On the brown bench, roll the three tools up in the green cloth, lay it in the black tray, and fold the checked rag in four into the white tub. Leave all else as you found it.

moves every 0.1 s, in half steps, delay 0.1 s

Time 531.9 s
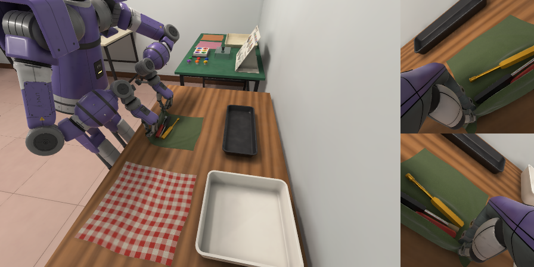C541 R442631407482598503597518481000t515538625i521550626m505547626r487547622e373597357 L451631453483599503403483519000t515461625i521450626m505452625r487453622e453563528

R506496498501500504500 L506496498
hold
R500500500
hold
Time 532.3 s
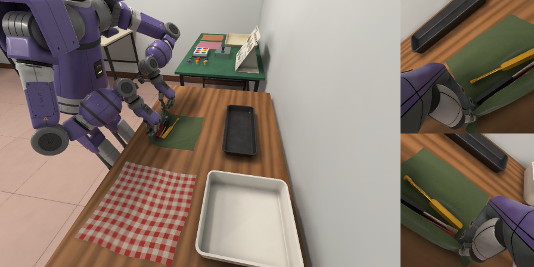C541 R443630406479598504596521481000t515538625i521550626m505547626r487547622e377598358 L452630453480598504404479519000t515461625i521450626m505452625r487453622e455561528

hold
hold
R506502498499500504500 L506502498501500504500
R513504496500500508500 L514502498503500510500
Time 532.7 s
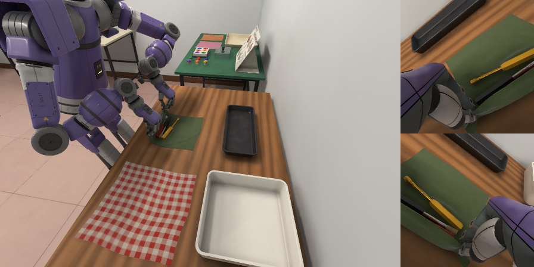C541 R443630406479598504596521481000t515538625i521550626m505547626r487547622e377598358 L452630453479598504404479519000t515461625i521450626m505452625r487453622e455561528

R526506495504500513500 L526504495502500516500e515480494
R535508492505500519500 L537508492503500518500
R543516492504500522500 L543516490503500520500
R543522492503500520500 L543522492503500520500
